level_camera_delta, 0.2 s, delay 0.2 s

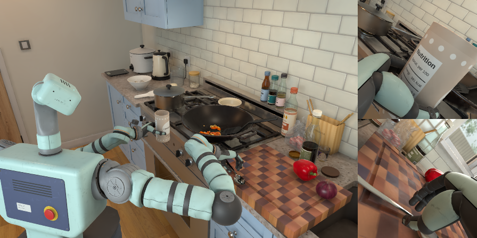R 196 653 887, 34 94 7, 92 -34 17, 16, tips 13 25 104, 18 54 105, 3 54 105. L -84 591 1112, 97 21 -7, -7 -1 -100, 53, tips 13 -7 104, 18 -71 105, 3 -73 105. Camera 721, -1 44 90, 100 3 0

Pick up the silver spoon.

R504511500500500500501t500499500i500500500m500500500 L500500500500500500485t501484498i499511499m500507499
